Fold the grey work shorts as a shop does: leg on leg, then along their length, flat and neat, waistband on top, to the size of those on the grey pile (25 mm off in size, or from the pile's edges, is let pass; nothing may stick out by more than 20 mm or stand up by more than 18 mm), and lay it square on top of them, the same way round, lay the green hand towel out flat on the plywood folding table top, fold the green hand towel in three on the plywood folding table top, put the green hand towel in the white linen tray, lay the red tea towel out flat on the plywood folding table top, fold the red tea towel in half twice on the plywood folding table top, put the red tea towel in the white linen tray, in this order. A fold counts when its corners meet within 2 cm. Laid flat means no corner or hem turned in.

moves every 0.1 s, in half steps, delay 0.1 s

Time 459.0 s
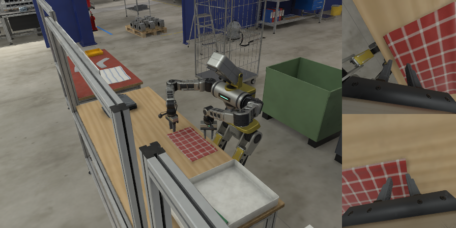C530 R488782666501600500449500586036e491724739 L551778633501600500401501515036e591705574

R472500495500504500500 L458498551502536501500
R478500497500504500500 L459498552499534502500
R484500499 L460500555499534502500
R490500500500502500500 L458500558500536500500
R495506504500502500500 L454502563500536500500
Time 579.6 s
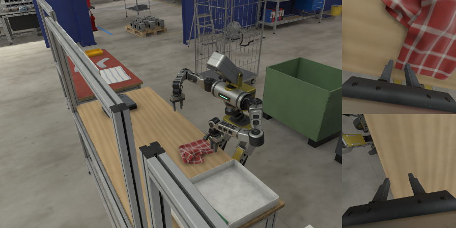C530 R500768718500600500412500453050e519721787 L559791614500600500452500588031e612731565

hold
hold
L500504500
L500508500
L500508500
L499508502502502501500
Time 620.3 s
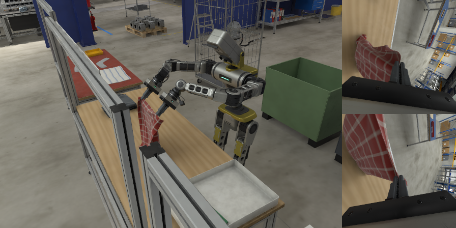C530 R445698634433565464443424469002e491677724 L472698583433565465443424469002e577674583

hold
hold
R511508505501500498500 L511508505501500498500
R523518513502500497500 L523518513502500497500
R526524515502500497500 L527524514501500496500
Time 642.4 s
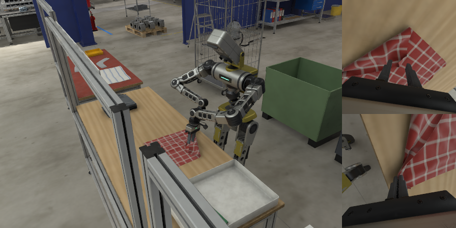C530 R531791680470594484417466456002e500721741 L520778621480597483439474425037e582707582

L500512500482522519500
L498510499481520516500
L498510499481522516500
L499512502482522519500
L500512500482522519500
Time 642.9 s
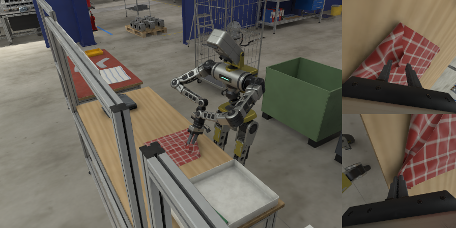C530 R531791680470594484417466456002e500721741 L520781621459587473432451445037e583708581

L500510500482522519500e502504501
L500510500483520518500
L499506502489512509500
L500504500496504502500
hold
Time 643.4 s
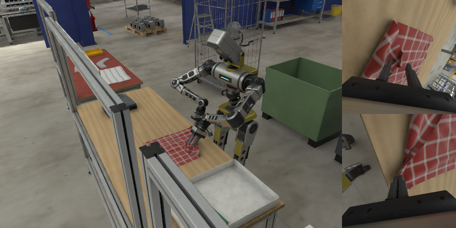C530 R531791680470594484417466456002e500721741 L520783621443577470432436464037e584710581

hold
L492502497500498500497
L485504494
L481508492500500500497
L482510490500500500495
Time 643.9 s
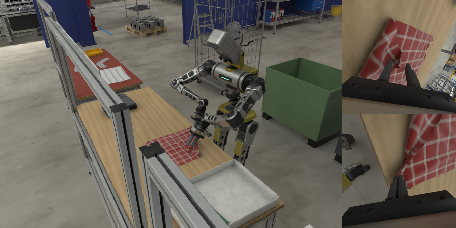C530 R531791680470594484417466456002e500721741 L518784620443577469433436464031e583710582

L485512494
L486514495500500500497
L487516494
L489516495
L495510497
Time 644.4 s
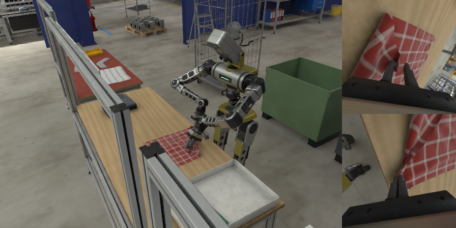C530 R531791680470594484417466456002e500721741 L513788618443577469433436464026e582711584

hold
L500500500
hold
L500500500500500500495
hold
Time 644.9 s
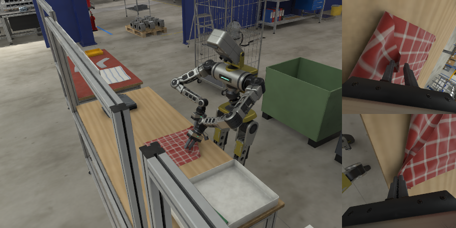C530 R531791680470594484417466456002e500721741 L513789618443577469433436464026e582712584

L500500500500500500494
hold
L498500499500500500495
hold
hold
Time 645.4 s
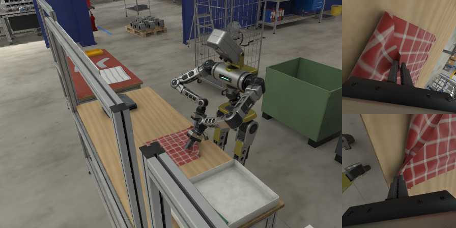C530 R531791680470594484417466456002e500721741 L513789618443577469433436464009e582712584

L500500500500500500491
hold
L500502500
hold
hold
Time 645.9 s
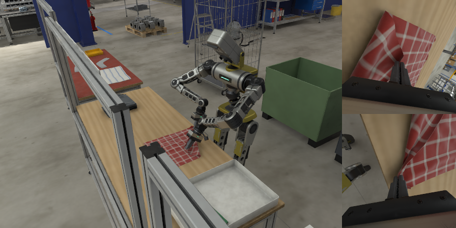C530 R531791680470594484417466456002e500721741 L513789618443577469433436464002e582712584

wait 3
L502484501503504495500
L506468502505508489500
L510464500506510487500
L513468502506512487500
L516468501507512486500
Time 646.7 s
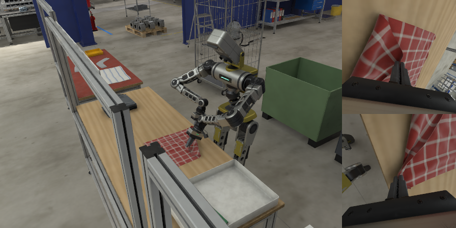C530 R531791680470594484417466456002e500721741 L514784618447581475427441465002e583707581

L519468501507512486500
L523472501506516485500
L526474501504518483500
L529476500503518485500
L532478500502516487500e512462486
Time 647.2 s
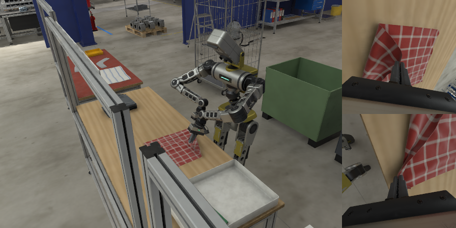C530 R531791680470594484417466456002e500721741 L520775618456589486415454474002e586697576

L534482499502514487500e513466487
L536482500502514487500
L536484500503516488500
L536488500503516488500
L538490502503516485500
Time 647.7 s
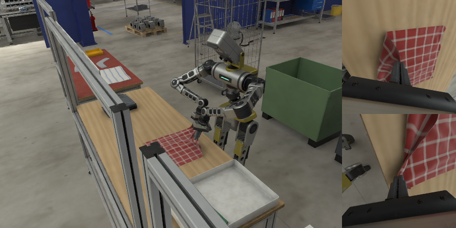C530 R531791680470594484417466456002e500721741 L530770618465594494407465486002e591689572

L540494501501516484500
L542500499500518486500
L540506501500518486500
L538512502499516487500
L536516500499516487500
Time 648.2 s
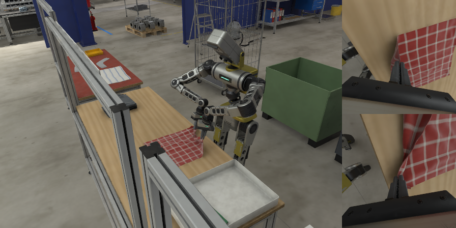C530 R531791680470594484417466456002e500721741 L541769619478598500402478501002e596685569

L536518500499516487500
L536520500498514489500
L533524501499514487500
L532526500499516487500
L529528500498516489500
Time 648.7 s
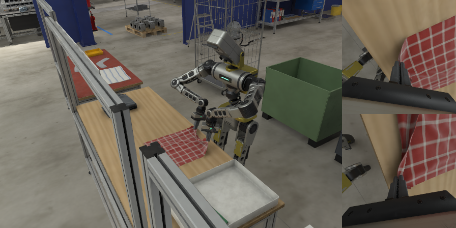C530 R531791680470594484417466456002e500721741 L550773619488599501402488514002e597686569

L528528502498514489500e489508505
L523530501497510491500e485508507
L520532502498508492500
L519534501498508492500
L517534500497508493500
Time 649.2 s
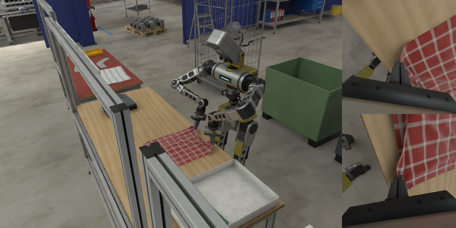C530 R531791680470594484417466456002e500722741 L558782619499600500404499527002e595689570

L514536500497508493500
L511534502499506494500e493526507
L506520502499504497500e501520503
hold
hold
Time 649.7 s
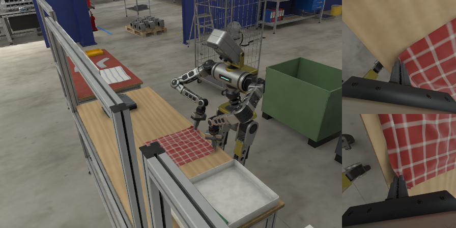C530 R531791680470594484417466456002e500721741 L561791620505600499406505533002e593695572

hold
hold
L500502500497500491500
L501506498492500483500
L503506499492500480500
L503504499494500481500
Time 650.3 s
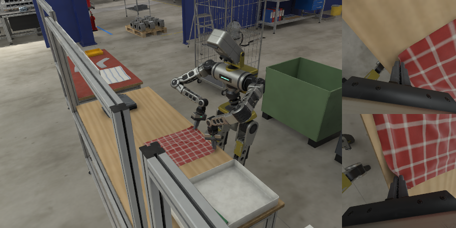C530 R531791680470594484417466456002e500721741 L561791619511599496406512533002e590696573

hold
L503502499498500496500
L503502499
L500502500
hold
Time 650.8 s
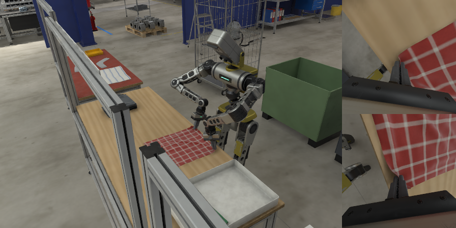C530 R531791680470594484417466456002e500721741 L562792619520598493408521533002e586696576

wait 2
L500502500505500511500
L501500498508500520500
L501500498509500523500
L500500500509500523513e546506476
L504498501506500516500
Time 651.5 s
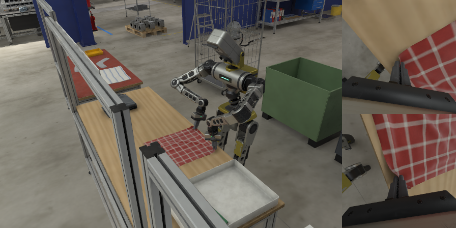C530 R531791680470594484417466456002e500721741 L562792619508600497406509533002e591696572

L508498498502500508513
L509500497
L511500495502500501508
L511500495
L511500495
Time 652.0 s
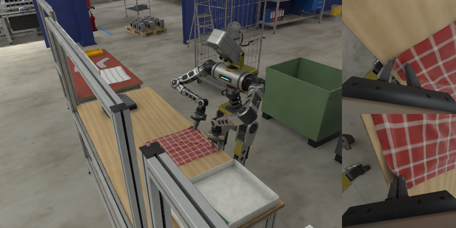C530 R531791680470594484417466456002e500721741 L564792619500600500406500533034e598697569

L507500497
hold
hold
R503500502500500500520 L504486498498502499503
R505498503501500498525 L507474497500500500504
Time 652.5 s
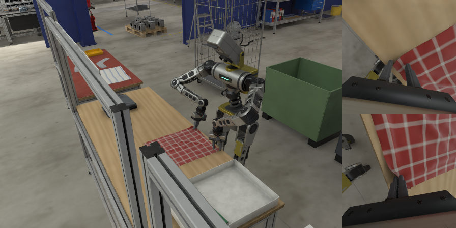C530 R531791680470594484417466456002e500721741 L565792618500600501406500533034e599696569

R507492505505500493500 L506472499500494500500
R506484502505500489500 L503474499500486500500
R506480502505500489500 L499480502500478500500
R503482502506498492504 L498486503500470500500
R500484500506500492500 L499488502500466500500
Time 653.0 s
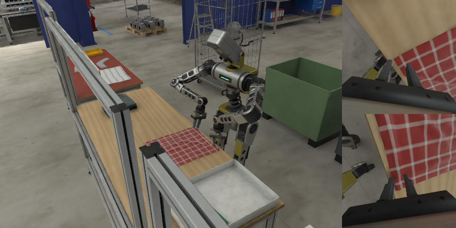C530 R533788681476596487415473455027e499719742 L566785618500600500403500524038e602693567

R500484500505500489500 L498486503500466500500
R497484501505500489500 L497486505500468500500
R496482502507500490503 L497484505500468500500
R495482504508500488500 L495484507500466500500
R493480503506500487500 L495484507498466499500
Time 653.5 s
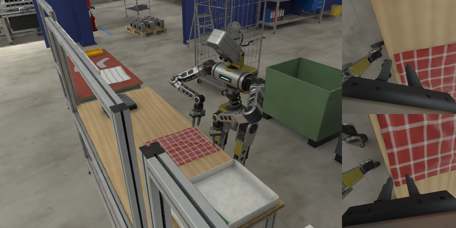C530 R532783682486599492413484453034e498715742 L565781619500600500400500492038e604694567

R491480503506500487500 L494486508500468500500
R489478502505500489500 L493484507500468500500
R489478502505500489500 L493484507500466500500
R489478502505500489503 L492484509500468500500
R494486501505500493500 L495490507500482500500
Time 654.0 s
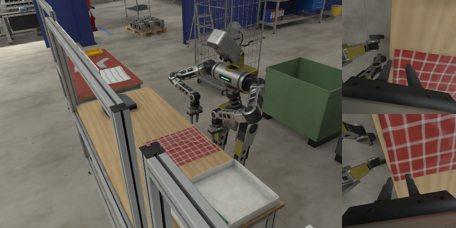C530 R530777682497600498412496453034e496710745 L564776621500600500408500461038e603694567

hold
hold
L500500500500500500500
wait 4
R499502502
hold
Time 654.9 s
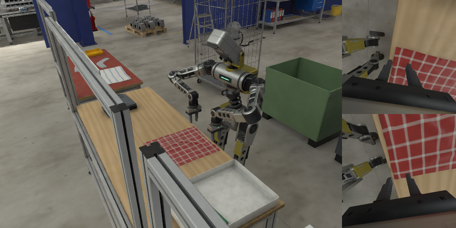C530 R529775682500600500412500452037e496708745 L563775622500600499412500453038e602694567

hold
hold
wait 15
R511498502500500500495 L502500508500498500494
R522498503500500500491 L503498517500498500490e487500505
R527498504 L502498521e485500504
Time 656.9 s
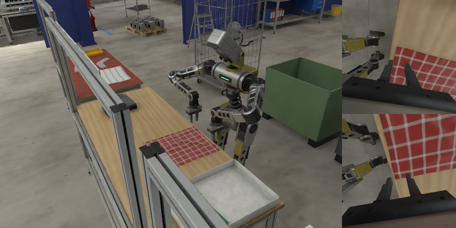C530 R531775683500600500412500453037e496709745 L563775623500600500412500452028e602694567

R522496503 L502498518e487502505
R513498502 L500498510e493502503
L499500504e498500499
R500500500 Le498498499
hold
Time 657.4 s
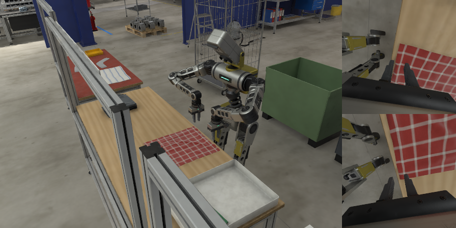C530 R535775684500600500412500452028e496710744 L564775626500600500412500452028e599695568

hold
hold
R500504500 L500504500
R500518500e498512499 L500518500e503516499
R500534500e498528499 L500534500e503532499
R498546499e500540500 L500546500e503542499
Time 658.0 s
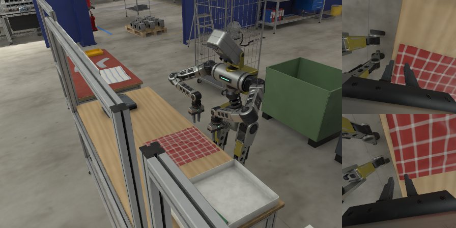C530 R535777684500600500412500452028e496711743 L564777626500600500412500452028e599696569

R500544500e500540500 L500544500e500540500
R500540500e500540500 L500540500e501538498
R500538500e500540500 L500536500e501538498
R500534500e499538502 L500532500e504536498
R500520500e497528501 L498520499e502524497
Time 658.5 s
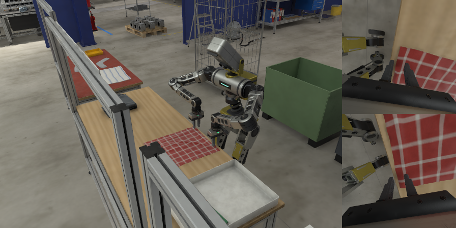C530 R534790684500600500412500452028e496722743 L564789626500600500412500452028e599708569

hold
hold
hold
hold
hold
R500502500 L502504501
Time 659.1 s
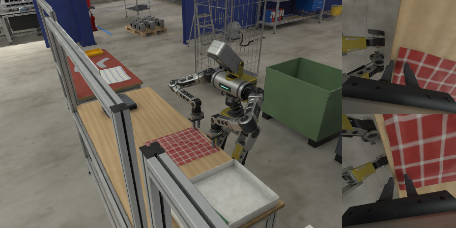C530 R534791683500600500412500452028e495726743 L564791626500600500412500452028e599711568

R500506500 L502506501
R502508501 L500508500502500501500
R502510501 L499510502
R501510498 L500510500
R498508499 L500510500
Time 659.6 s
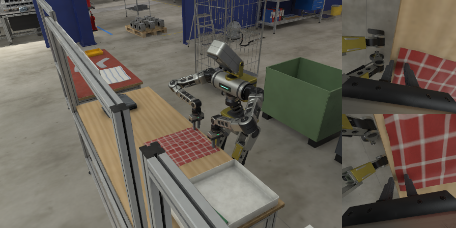C530 R535793684500600500412500453028e496727743 L564793626500600500412500452028e599712569

R500508500501500498500 L500510500
R500508500 L500508500
R500500500500500500500 L500500500
hold
hold
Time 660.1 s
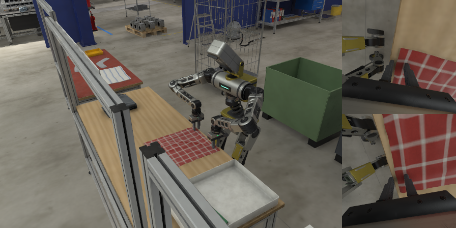C530 R535794684500600500412500453028e496727743 L564794626499600500412499452028e599712569

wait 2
R500500500
hold
R500502500 L500502500
R500504500 L500504500
hold
R500504500501500498495 L500504500501500498495
L500506500
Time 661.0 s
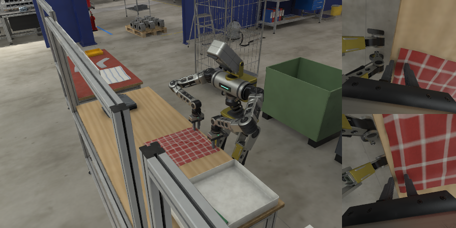C530 R534794683500600500412500453025e496727743 L564794626499600500412500452028e599712569

hold
R500504500500500500500 L502504501
R500504500500500500495 L502504501500500500494
hold
L500504500
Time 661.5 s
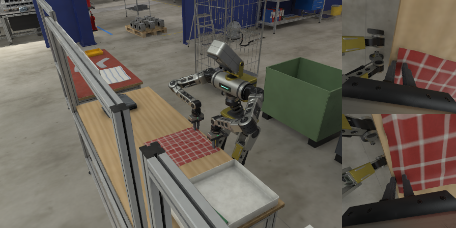C530 R534794683500600500412500453018e496727743 L563794626499600500412499452018e599713569

hold
R502504501501500498493 L500506500501500498494
R502506501
R500506500 L500504500
hold
R500506500500500500497 L500504500500500500495
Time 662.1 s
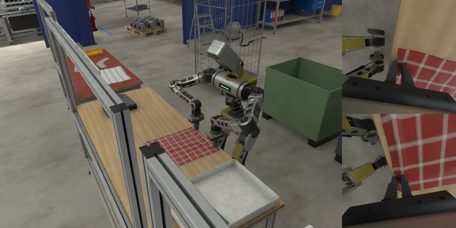C530 R534794683500600500412500453012e496727743 L563794626500600500412500452013e599712569

R500504500500500500497
L501506498
hold
R500506500501500498495 L501506498500500500495
R499506502501500498495 L499506497500500500495
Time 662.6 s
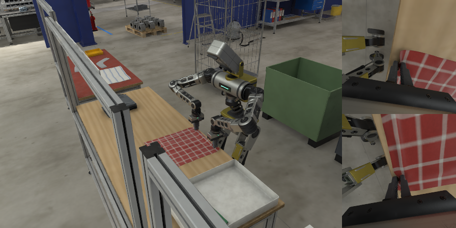C530 R534794683500600500412500453002e496727743 L563794626500600501412500452002e599712569

R497506501
hold
hold
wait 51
R497490501 L500490500499500497500
R496476499501500498500 L500476500
